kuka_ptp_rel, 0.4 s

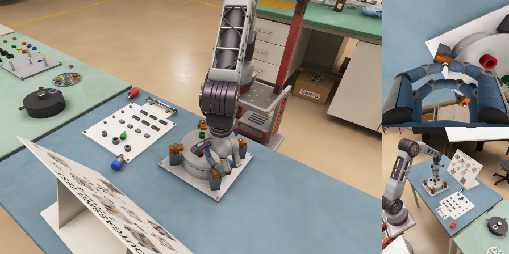R joints -23 37 91 6 58 130, 805 249 88, -12 5 -99, -34 -94 0, 7, tips 17 -11 130, 18 12 131, -18 5 129, -18 -5 129. Torso joints 421. Base. Camera 1277 474 665, -62 -45 -64, -60 80 2

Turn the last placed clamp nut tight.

PTP_REL {A1 0.23, A2 -0.59, A3 1.10, A4 2.16, A5 -2.95, A6 19.92}
GRIP(0.0)
SET_index({index_x 0.0, index_y -0.1, index_z -1.0})
